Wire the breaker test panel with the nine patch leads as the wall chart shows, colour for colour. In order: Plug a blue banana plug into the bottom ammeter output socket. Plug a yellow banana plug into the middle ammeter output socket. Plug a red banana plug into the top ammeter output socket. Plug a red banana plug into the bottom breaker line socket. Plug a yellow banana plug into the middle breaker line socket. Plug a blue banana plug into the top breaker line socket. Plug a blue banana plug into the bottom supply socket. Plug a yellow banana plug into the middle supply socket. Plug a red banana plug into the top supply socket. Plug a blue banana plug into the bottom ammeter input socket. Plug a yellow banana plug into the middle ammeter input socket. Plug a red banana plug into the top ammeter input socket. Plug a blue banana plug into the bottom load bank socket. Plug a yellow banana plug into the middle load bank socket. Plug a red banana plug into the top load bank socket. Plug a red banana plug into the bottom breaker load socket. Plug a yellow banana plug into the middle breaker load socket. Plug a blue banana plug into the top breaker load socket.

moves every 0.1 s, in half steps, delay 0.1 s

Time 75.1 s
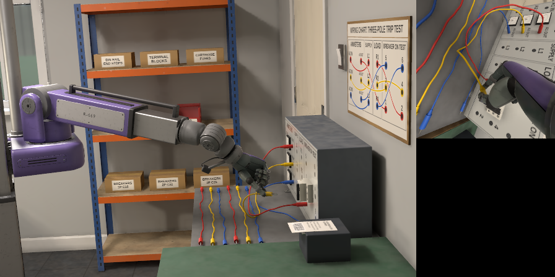C511 R540618667553569451544527586000t515535622i516558621m507533570r492529564l483531557e481569676

R535480530496450509500
R544488520496452509500
R550492511494456508500
R543496504496464507500
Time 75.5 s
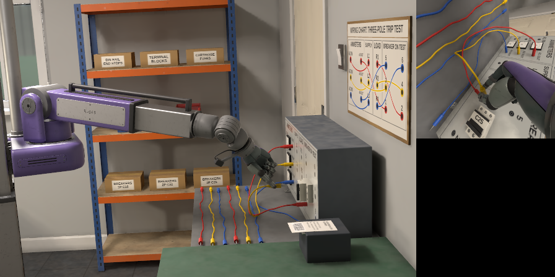C511 R549615672563571468511533594000t515535622i516558621m507533570r492529564l483531557e494565672

R532498499497476505500
R517498499499488502500
R507498500t502513495i502490497
R500496500500498500500t502509497i501495499
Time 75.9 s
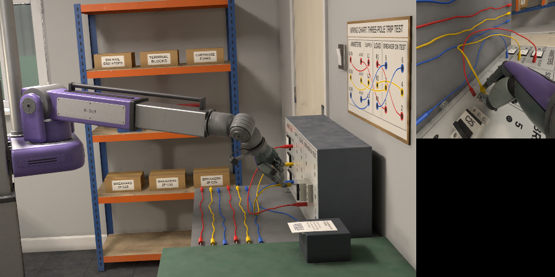C511 R554615672565572474499534594000t515535622i516558621m507533570r492529564l483531557e501564669

Rt501508497i500496499m500500501l500500501
Ri500496499m500500502r499500500l501500502
Rm500500503r499500501l501500503
Rt501507498i501494499
